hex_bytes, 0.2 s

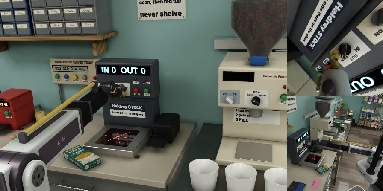R -128 515 1580, 31 42 85, -67 -53 51, 40. Camera 1646, -2 32 95, 100 6 0

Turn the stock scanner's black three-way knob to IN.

7D28397F9800800800000
